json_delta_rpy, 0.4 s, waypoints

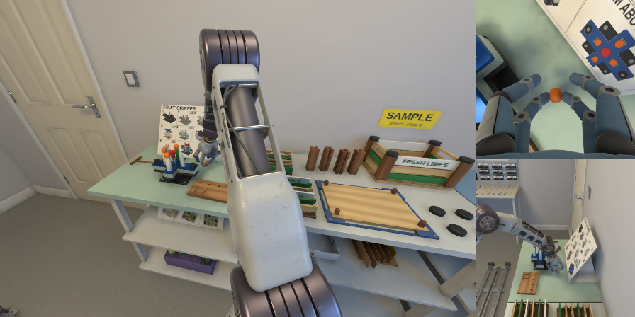R 889 -375 47, 37 -5 -93, -16 -99 -1, 43, tips 18 -29 146, 18 30 146, -18 17 149, -18 -16 149. Base. Head -52 31. Camera 295 119 511, 52 -68 -51, -79 -61 0

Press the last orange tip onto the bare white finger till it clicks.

{"arm": {"position": {"x": 1.2, "y": -0.1, "z": -4.9}, "rotation": {"roll": 2.7, "pitch": 17.2, "yaw": -0.1}, "thumb": {"thumb_x": 0.0, "thumb_y": 0.2, "thumb_z": 0.0}, "index": {"index_x": 0.0, "index_y": -0.2, "index_z": -0.3}, "middle": {"middle_x": 0.0, "middle_y": -10.9, "middle_z": -3.5}, "ring": {"ring_x": 0.0, "ring_y": 11.6, "ring_z": -3.6}}, "base": {"forward": 0.1, "left": 0.1, "turn_left": 0.0}}
